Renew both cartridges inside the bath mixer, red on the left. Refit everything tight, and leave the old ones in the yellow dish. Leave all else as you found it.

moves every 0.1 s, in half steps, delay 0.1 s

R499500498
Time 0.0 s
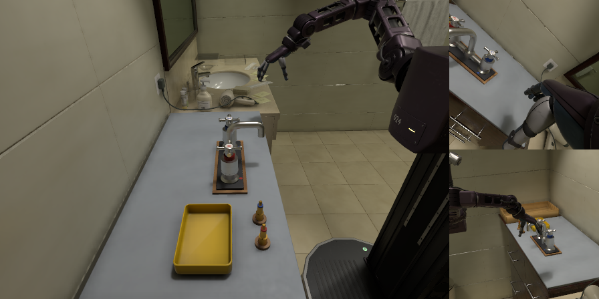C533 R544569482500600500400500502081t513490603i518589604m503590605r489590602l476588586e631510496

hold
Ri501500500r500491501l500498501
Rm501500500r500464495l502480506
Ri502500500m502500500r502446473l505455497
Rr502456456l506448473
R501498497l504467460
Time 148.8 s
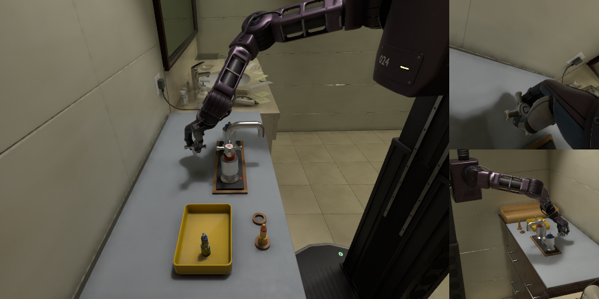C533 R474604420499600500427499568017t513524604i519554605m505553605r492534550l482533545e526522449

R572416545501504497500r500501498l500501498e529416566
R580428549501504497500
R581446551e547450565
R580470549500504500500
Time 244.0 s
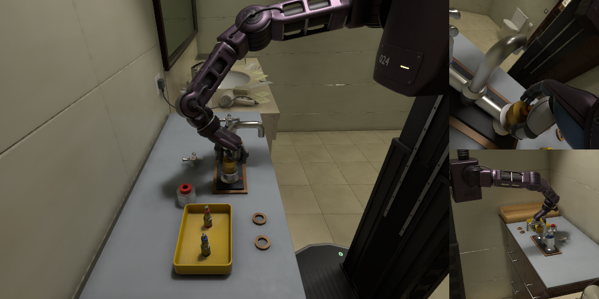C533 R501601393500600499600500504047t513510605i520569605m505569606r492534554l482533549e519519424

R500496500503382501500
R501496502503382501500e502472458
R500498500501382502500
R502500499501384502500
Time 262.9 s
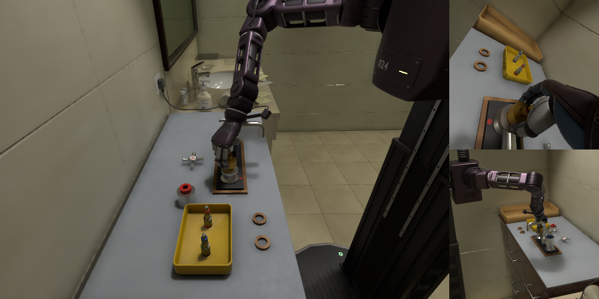C533 R500601393500600500438500421035t511513605i520561606m505561606r492534555l482533550e529512459

R502498503500612500500t504524494i499492498m499491497r500500497
R502498499501616502500t504522494i499488497m499487496l500500498e497566469
R501498497499604503500t503521495i498487497r500500498l500500498e482544452
R501498497501588502500r500500498e471520442
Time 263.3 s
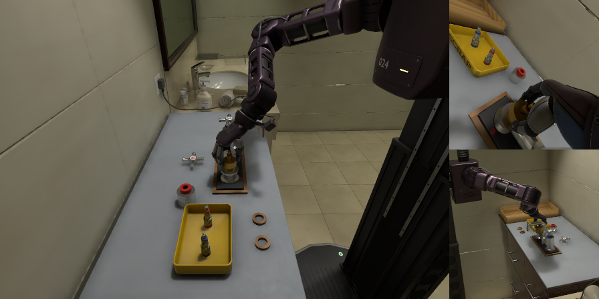C533 R500602393501600500404501472032t512517604i520562605m505562606r492534553l482533548e534529461

R503500493500580500500r500500498l500500498e447468418
R505500492500588500500e420402371
R502500496503600501500r500500498l500501498e425384344
R500498500504610500500e452408351
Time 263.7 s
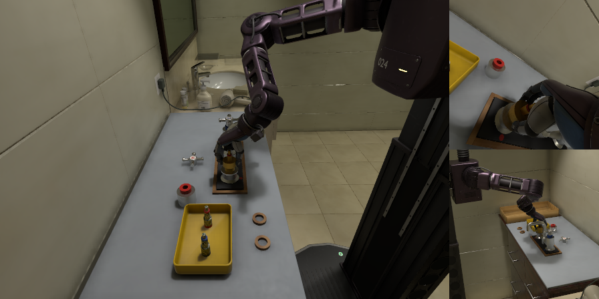C533 R500602393500600499408501538032t511517604i520562605m505561606r492534550l482533545e524524445

R502498499503616501500e478450377
R502498499501618502500r500501498l500501499e491470402
R502498499501618502500e498488424
R502498499502618499500e501498441
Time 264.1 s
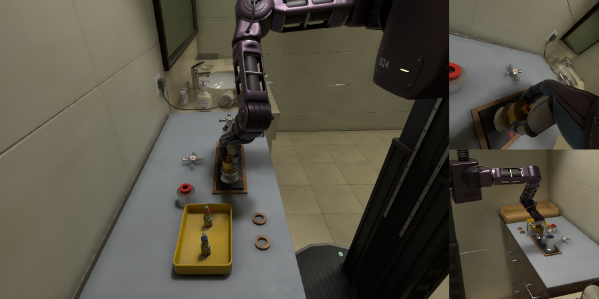C533 R500602393500600500460500592032t512516605i520561605m505561605r492534548l482535544e518512420

R502498499502618499500e502506454
R501498497500618500500t503522494m500489496r499501499l500500499e503506467
R502498499500616500500e502510477
R502498499500616500500e503510489
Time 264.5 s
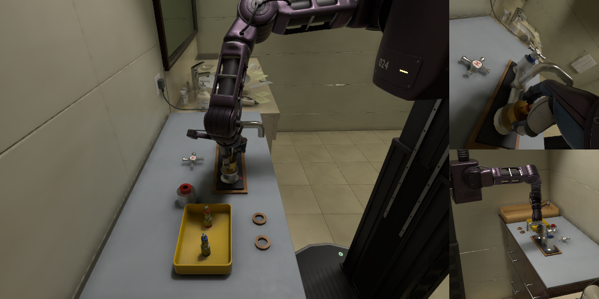C533 R500602393500600500538500592032t512516605i520561605m505560605r492535547l482535543e518512411

R501498497500616500500e501512502
R501498497501616502500
R502498499501616502500e498526558
R500498500500616500500
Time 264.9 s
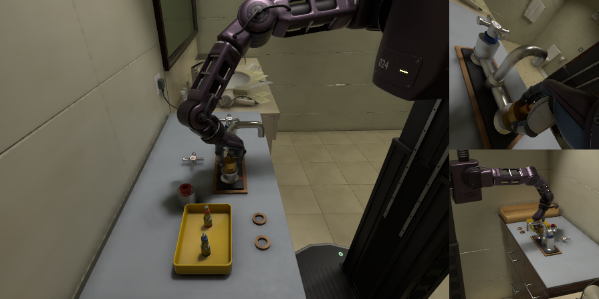C533 R500602393500600500588500547032t512516604i520561605m505561605r491535547l481535542e518515411

R500498500498616501500
R500498500498616501500e507508599
R503500501500616500500e520508615
R503500501500616500500e527516620
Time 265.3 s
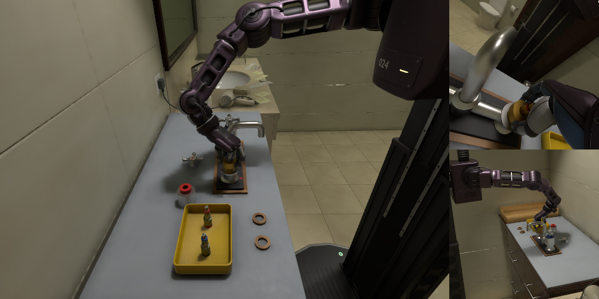C533 R500602393500600500592500462032t512516604i520561605m505561605r491535547l481535542e519517427

R502498499498618501500
R502498499499616503500
R502498499499612503500
R503498501498582501500
